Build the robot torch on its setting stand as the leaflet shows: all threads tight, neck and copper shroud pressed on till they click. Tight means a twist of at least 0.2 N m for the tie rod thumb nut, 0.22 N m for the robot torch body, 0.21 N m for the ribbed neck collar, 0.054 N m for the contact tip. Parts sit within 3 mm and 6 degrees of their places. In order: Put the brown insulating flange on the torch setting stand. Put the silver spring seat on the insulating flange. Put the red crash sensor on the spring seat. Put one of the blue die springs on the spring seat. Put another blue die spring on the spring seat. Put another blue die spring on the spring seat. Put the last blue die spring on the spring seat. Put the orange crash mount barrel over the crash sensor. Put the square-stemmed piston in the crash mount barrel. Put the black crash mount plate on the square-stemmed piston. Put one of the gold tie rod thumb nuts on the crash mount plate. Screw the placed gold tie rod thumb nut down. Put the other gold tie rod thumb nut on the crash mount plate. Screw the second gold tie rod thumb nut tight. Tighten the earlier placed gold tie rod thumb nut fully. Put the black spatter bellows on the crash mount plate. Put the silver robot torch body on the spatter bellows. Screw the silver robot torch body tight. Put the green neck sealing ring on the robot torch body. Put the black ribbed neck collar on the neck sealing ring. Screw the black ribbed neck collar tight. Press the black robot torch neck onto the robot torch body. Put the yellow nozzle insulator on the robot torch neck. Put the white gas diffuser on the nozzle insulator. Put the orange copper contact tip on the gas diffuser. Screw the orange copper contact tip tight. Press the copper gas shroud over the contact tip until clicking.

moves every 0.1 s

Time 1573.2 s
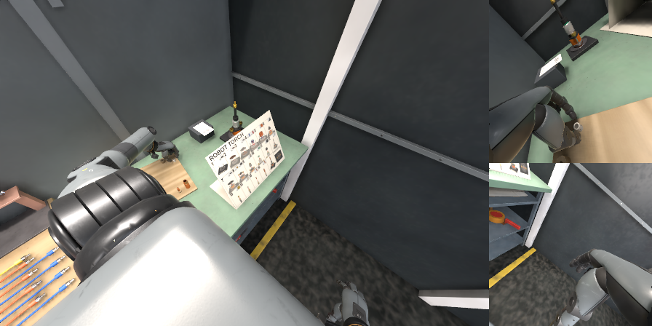C551 R576677242500600500564500576096t517487622i529606623m506607625r482607621e520602150 L399677399500600500446500416012t517473624i525434625m506456575r487460566e408587306 E540552

L500509500
L500504499
L500501500
hold
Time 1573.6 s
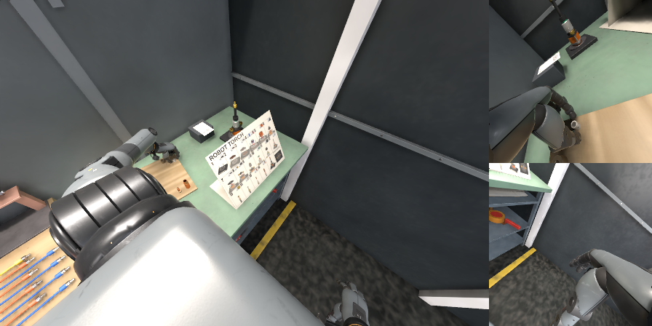C551 R576677242500600500564500576096t517487622i529606623m506607625r482607621e520602150 L399679399500600500446500416012t517473624i525434625m506456575r487460566e411588308 E540552

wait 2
L500500500
L500501500
L500502499
L500503499
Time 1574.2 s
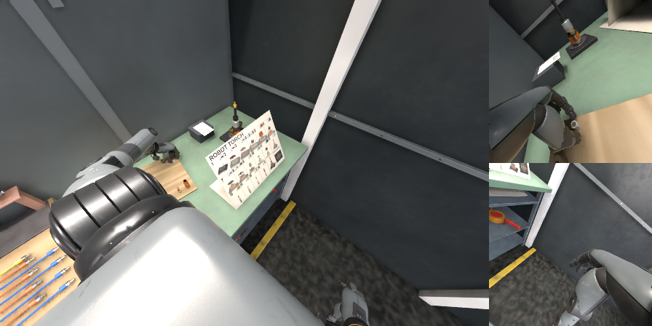C551 R576677242500600500564500576096t517487622i529606623m506607625r482607621e520602150 L399679399500600500446500416012t517473624i525434625m506456575r487460566e411588308 E540552

L500500500
Li500500499
hold
hold
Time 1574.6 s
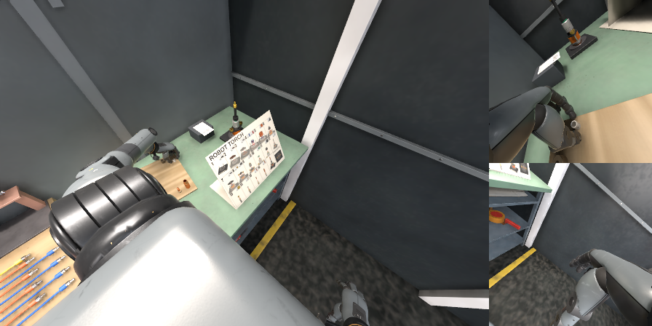C551 R576677242500600500564500576096t517487622i529606623m506607625r482607621e520602150 L399679399500600500446500416012t517474624i525434624m506456575r487460566e411588308 E540552

hold
hold
L501499498
L501498497
hold
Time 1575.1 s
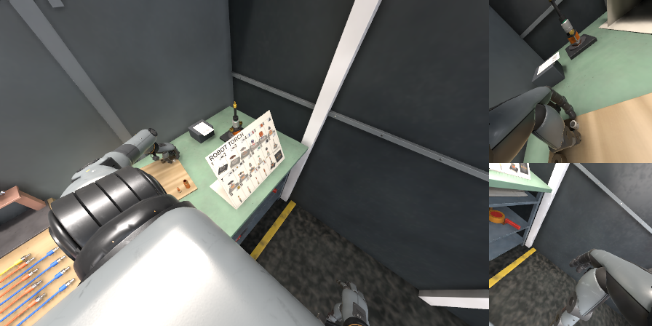C551 R576677242500600500564500576096t517487622i529606623m506607625r482607621e520602150 L399678398500600500446500416012t517474624i525434624m506456575r487460566e410588306 E540552

L501499499
hold
L500500500
hold
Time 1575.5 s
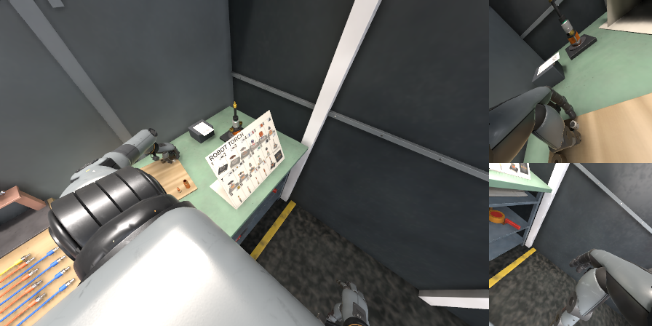C551 R576677242500600500564500576096t517487622i529606623m506607625r482607621e520602150 L399678398500600500446500416012t517474624i525434624m506456575r487460566e409588306 E540552

Lt500496500i500501501
Lt500494500i500503501
Lt500494500i500504500
Lt500494500i500506500
